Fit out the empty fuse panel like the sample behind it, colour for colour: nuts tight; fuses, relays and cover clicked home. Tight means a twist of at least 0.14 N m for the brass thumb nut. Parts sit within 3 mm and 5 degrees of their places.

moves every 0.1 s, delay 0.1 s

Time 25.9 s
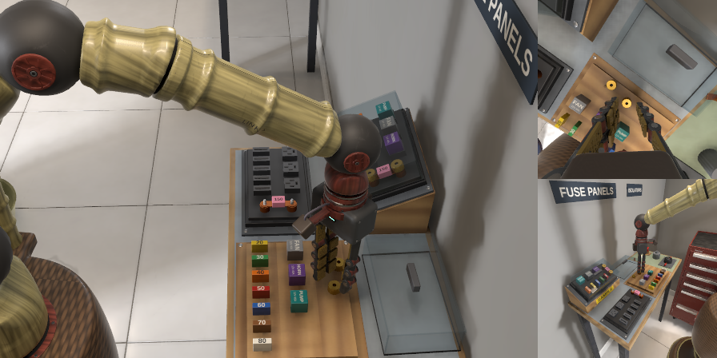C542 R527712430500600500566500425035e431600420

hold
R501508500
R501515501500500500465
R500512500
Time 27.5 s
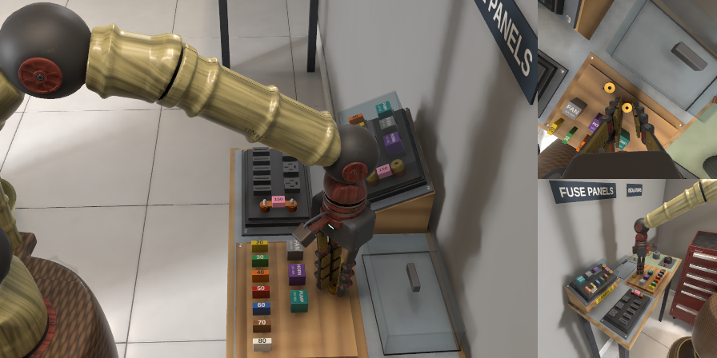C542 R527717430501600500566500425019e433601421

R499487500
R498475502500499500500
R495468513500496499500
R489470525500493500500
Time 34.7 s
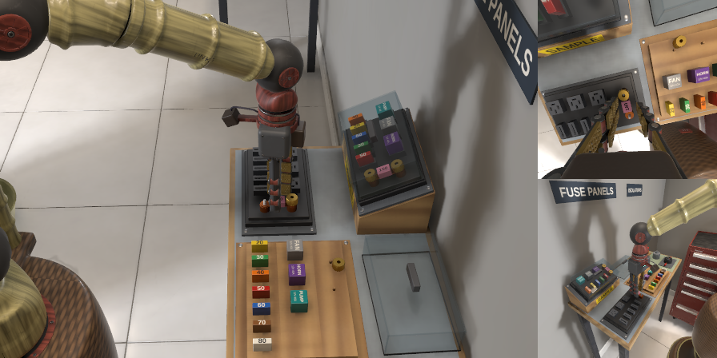C542 R502710476502600500483501401036e418596433

R526500492
R534499490
R531499490
R518498497
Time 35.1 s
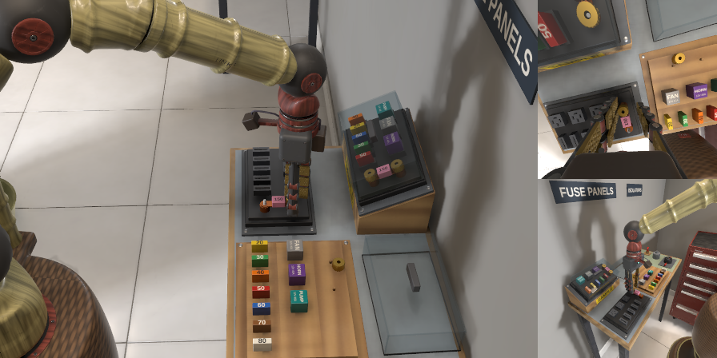C542 R511711474500600501484501401037e424598433

R500498504
R475497509
R458497509
R464498501
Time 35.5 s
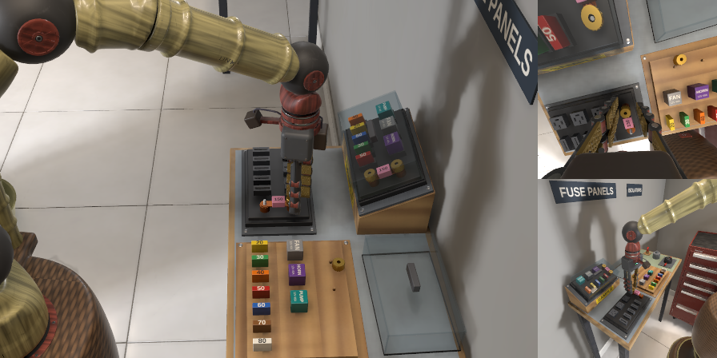C542 R509711476501600500483501401036e425598434

R485499494
R510500491
R526499492
R534499490
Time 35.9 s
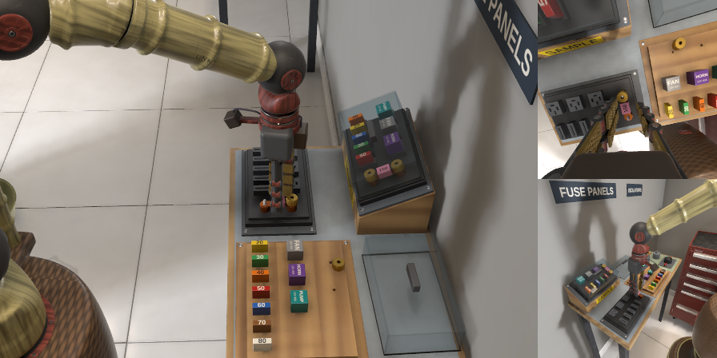C542 R506711475501600501484501401037e419596433

R531499490
R517498497
R500498504
R475498509
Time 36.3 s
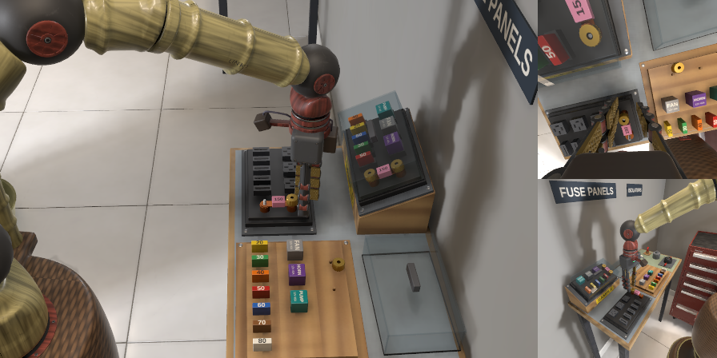C542 R516711474500600501483501401036e428599434

R458498509
R464498501
R483498494
R496500493
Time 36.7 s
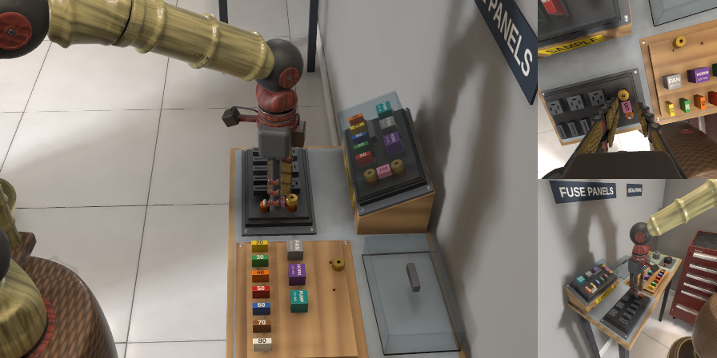C542 R502711476502600500483501401036e418595433

hold
hold
hold
R514498496
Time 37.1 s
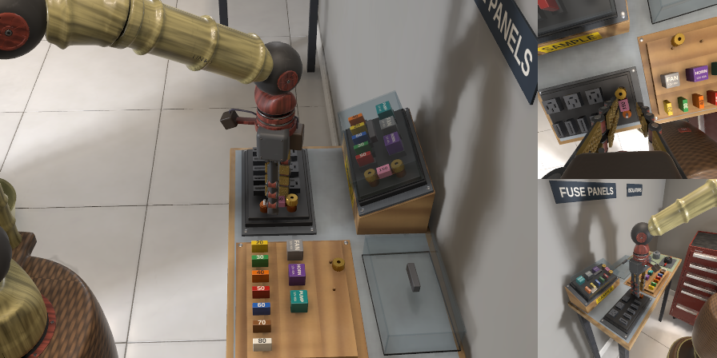C542 R502711475501600501484501401036e418595432

R527498493
R536498490
R532498490
R518497497
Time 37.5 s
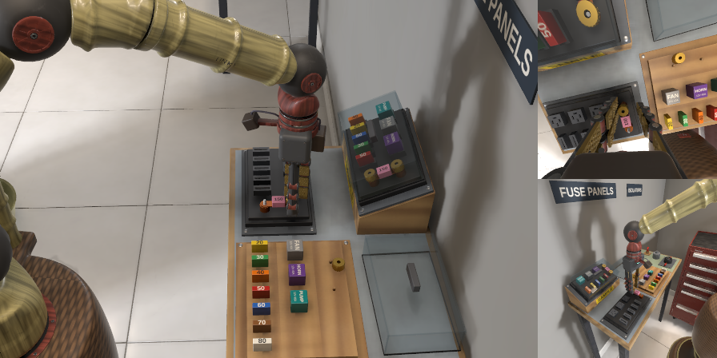C542 R513711474500600501484501401038e424597434

R500497503
R475497509
R458498509
R465498502
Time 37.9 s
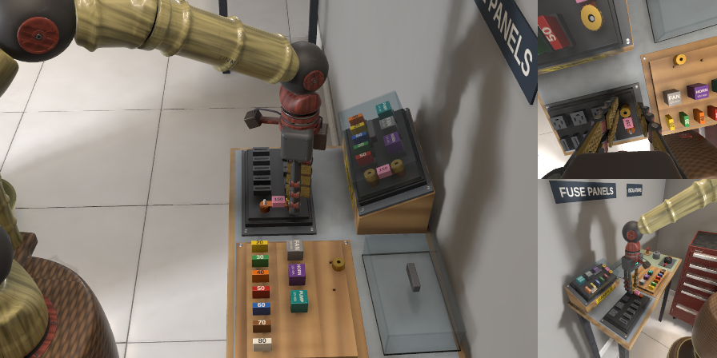C542 R509711476501600500483501401036e425597434

R485498494
R510499491
R525500491
R534500490
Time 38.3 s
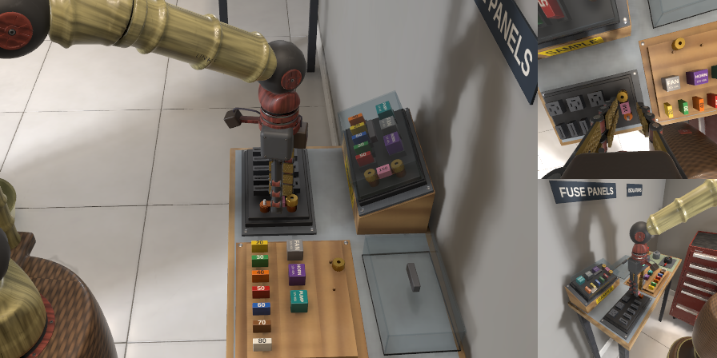C542 R504710475501600501484501401038e419595433

R531499491
R518499497
R500498503
R475498509
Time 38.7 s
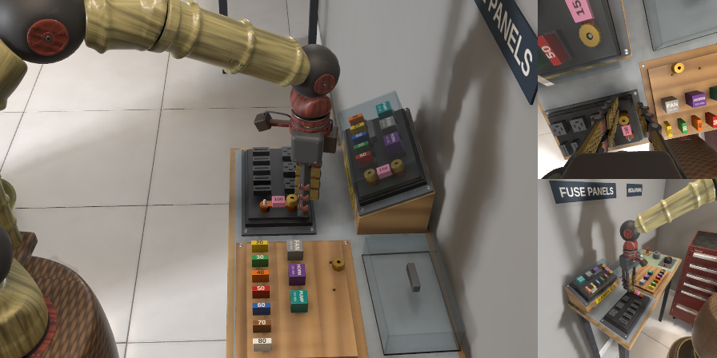C542 R516711473500600501483501401036e428598434

R458497509
R464498502
R485498494
R510499490
